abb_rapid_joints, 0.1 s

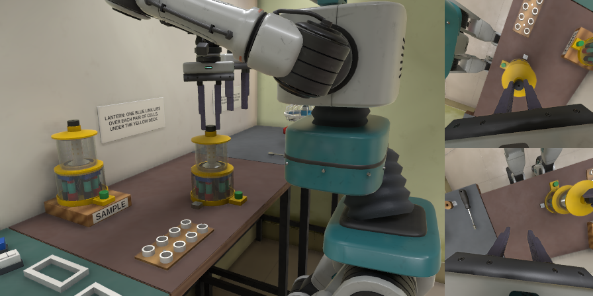R joints 122 50 -106 112 -68 91 85, 402 -219 233, 0 0 -100, 43 90 0, 48. L joints 114 14 -98 102 -67 83 27, 372 1 209, 0 0 -100, 85 52 0, 27. Torso joints 307. Base. Camera -83 740 367, 48 -84 -25, -87 -49 -2
T_ROB_R: MoveAbsJ [121.7,50.5,-105.8,112.3,-68.1,91.1,84.6], vmax, fine, tool0;
T_ROB_R: g_MoveTo 48.3;
T_ROB_L: MoveAbsJ [114.2,14.1,-98.1,102.3,-67.3,83.5,26.6], vmax, fine, tool0;
T_ROB_L: g_MoveTo 26.7;
Set_torso [306.8];
Set_base [0.0,0.0,0.0];

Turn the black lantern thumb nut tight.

T_ROB_R: MoveAbsJ [121.6,50.5,-105.8,112.3,-68.2,91.0,84.5], vmax, fine, tool0;
T_ROB_L: MoveAbsJ [111.6,14.3,-95.7,102.1,-69.5,85.6,-0.2], vmax, fine, tool0;
T_ROB_L: g_MoveTo 21.8;
Set_torso [307.7];
Set_base [0.0,0.1,0.0];
